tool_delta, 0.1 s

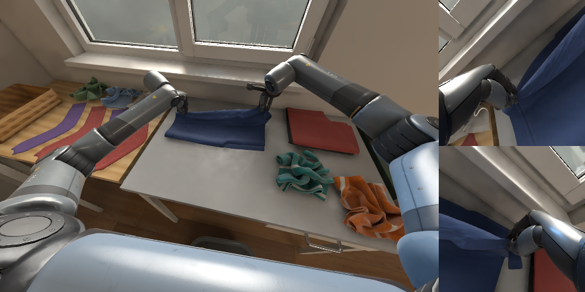R 201 436 568, -1 100 -1, 25 1 97, 0, tips 16 40 123, 24 56 125, 6 55 125, -13 48 121. L -178 468 586, 0 100 -1, -25 -1 -97, 1, tips 17 -40 124, 24 -56 126, 6 -58 125, -13 -49 121. Base. Head 8 52. Camera 1299, 0 79 62, 100 0 0

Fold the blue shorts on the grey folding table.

R499509526500500500500t507539478i498474487m500485492r500500500 L500496512500500500499t506459476i498527486m500514493r500500500 B500500500
